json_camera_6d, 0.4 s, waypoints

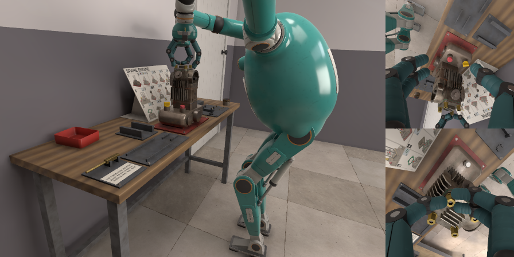R -62 -324 1176, -4 94 34, 95 -6 29, 6, tips 0 -12 130, 12 10 131, -12 12 131. L -34 -253 897, -4 82 57, -100 -4 -2, 63, tips 0 41 145, 12 -39 147, -12 -39 147. Base. Camera 1063, 4 -94 -33
{"right": {"position": [-0.062, -0.324, 1.176], "rotation": [-0.298, -0.333, 0.895, 0.954, -0.063, 0.294], "gripper": 0.006, "thumb": [0.000, -0.012, 0.130], "index": [0.012, 0.010, 0.131], "middle": [-0.012, 0.012, 0.131]}, "left": {"position": [-0.034, -0.253, 0.897], "rotation": [-0.006, 0.566, -0.824, -0.999, -0.038, -0.019], "gripper": 0.063, "thumb": [0.000, 0.041, 0.145], "index": [0.012, -0.039, 0.147], "middle": [-0.012, -0.039, 0.147]}, "base": [0.000, 0.000, 0.000]}

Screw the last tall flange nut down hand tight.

{"right": {"position": [-0.058, -0.323, 1.177], "rotation": [0.307, -0.308, 0.901, 0.951, 0.137, -0.277], "gripper": 0.002, "thumb": [0.000, -0.009, 0.128], "index": [0.012, 0.007, 0.129], "middle": [-0.012, 0.010, 0.130]}, "left": {"position": [-0.034, -0.253, 0.897], "rotation": [-0.006, 0.566, -0.824, -0.999, -0.038, -0.018], "gripper": 0.063, "thumb": [0.000, 0.041, 0.145], "index": [0.012, -0.040, 0.147], "middle": [-0.012, -0.039, 0.147]}, "base": [0.000, 0.000, 0.000]}
